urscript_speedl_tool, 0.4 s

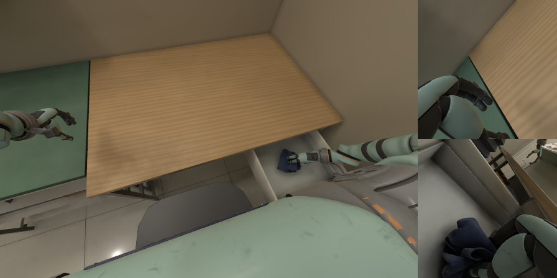R 422 643 197, -19 97 14, -98 -20 6, 11, tips 12 21 105, 18 45 106, 3 44 108. L -413 408 217, 0 100 0, 31 0 -95, 44, tips 12 -11 104, 18 -68 105, 4 -68 105. Base. Head -17 56. Camera 1321, 4 90 43, 100 -4 0

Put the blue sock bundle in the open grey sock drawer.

speedl(in_tool([0.001, -0.001, 0.000, -0.01, 0.01, 0.00]), a=5) # right
rq_move(244) # right
set_thumb([-0.015, -0.101, 0.053]) # right
set_index([0.010, 0.098, 0.040]) # right
set_middle([-0.004, 0.079, 0.027]) # right
speedl(in_tool([0.000, 0.000, 0.000, 0.00, 0.00, 0.00]), a=5) # left
rq_move(115) # left
set_thumb([0.000, 0.000, 0.000]) # left
set_index([0.000, 0.000, 0.000]) # left
set_middle([0.000, 0.000, 0.000]) # left
set_base([0.000, 0.000, 0.000])
set_head([0.00, 0.00])
